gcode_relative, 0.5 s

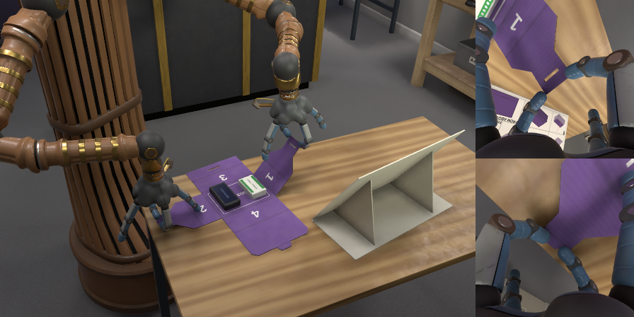R 503 -305 13, 0 0 -100, 91 -41 0, 25, tips 0 -23 164, 124 0 174, 0 21 164, -121 0 175. L 703 139 145, 8 18 -98, -91 41 0, 49, tips 0 35 167, 116 0 177, -1 -34 166, -116 0 177. Base. Camera 1301 -1022 1010, -47 66 -59, 82 58 0

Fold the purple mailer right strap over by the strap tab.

T1 G91 G1 X0.0 Y0.3 Z0.1 A0.0 B0.0 C0.0 S9.5
T2 G91 G1 X13.6 Y28.9 Z-33.5 A-6.0 B2.6 C-0.4 S48.3
T2 M100 (thumb) 0.0 8.2 5.7
T2 M100 (middle) 0.6 -13.3 8.2
